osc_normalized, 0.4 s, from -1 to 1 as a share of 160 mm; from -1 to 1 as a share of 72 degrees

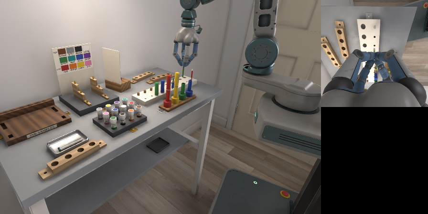R 533 -40 128, 1 0 -100, -52 85 0, 1, tips 0 -9 157, 9 0 157, 0 11 157, -11 0 157. Base. Camera 173 850 408, 41 -77 -48, -87 -49 4

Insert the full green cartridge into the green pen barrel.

[0.023, 0.303, 0.278, 0.000, 0.000, 0.000, 1.00, 0.000, 0.000, 0.000, 0.000, 0.000, 0.000, 0.000, 0.000, 0.000, 0.000, 0.000, 0.000, 0.000, 0.000, 0.000]
